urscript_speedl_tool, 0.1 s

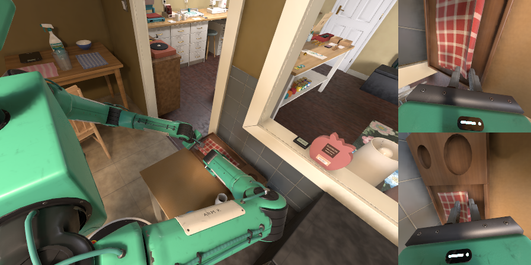R 194 816 528, 40 87 30, -67 50 -55, 22. L 60 817 693, 40 86 30, -68 50 -53, 22. Base. Camera 855, 6 71 70, 100 -8 0

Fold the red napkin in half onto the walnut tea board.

speedl(in_tool([0.000, 0.019, -0.059, 0.00, 0.00, 0.00]), a=5) # right
rq_move(205) # right
speedl(in_tool([-0.002, 0.019, -0.067, 0.00, 0.00, 0.00]), a=5) # left
rq_move(204) # left
set_base([0.000, 0.000, 0.00])
